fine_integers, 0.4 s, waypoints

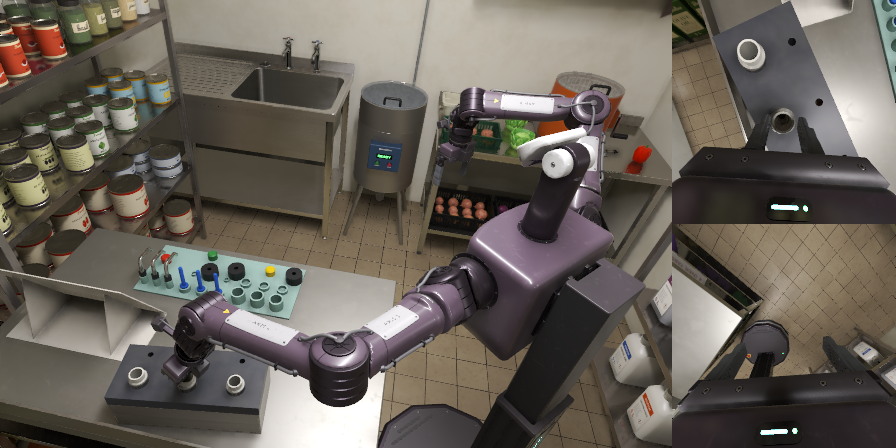R 484 -241 354, 0 0 -100, 0 -100 0, 110. L 370 697 180, 32 13 -94, 39 -92 0, 39. Base. Camera -270 779 1109, 62 -47 -63, -57 -82 6
48366,-24128,35417,31407,3,-31,11000,37003,69734,17990,-29700,-5987,-5237,3890,0,0,0

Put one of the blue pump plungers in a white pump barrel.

48355,-24117,35428,31401,4,-25,11000,38666,68779,19195,-29661,-5994,-5520,3890,-4,4,1
